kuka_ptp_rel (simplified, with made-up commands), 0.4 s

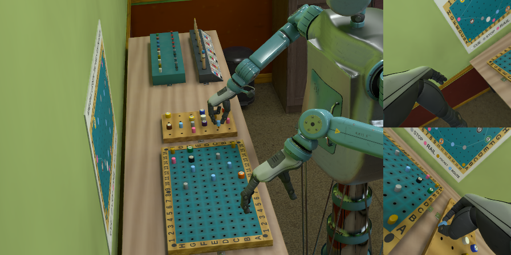R joints -51 64 17 117 21 -33 53, 310 -463 84, 6 -2 -100, 98 -17 6, 3, tips 15 33 124, 16 58 126, 6 44 68. L joints 88 84 -80 129 66 -69 50, 416 344 328, 0 0 -100, -100 0 0, 96, tips 15 12 123, 21 -106 124, 4 -106 125. Torso joints 440. Base. Camera 815 1382 1189, -18 -84 -51, -97 25 -6

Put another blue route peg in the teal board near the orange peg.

R: PTP_REL {A1 18.51, A2 -7.17, A3 -18.61, A4 9.09, A5 -10.43, A6 -17.38, A7 3.00}
R: GRIP(0.0)
R: SET_middle({middle_x 0.1, middle_y 1.2, middle_z -3.3})
L: PTP_REL {A1 -0.03, A2 0.05, A3 -0.03, A4 0.04, A5 -0.04, A6 0.05, A7 0.02}
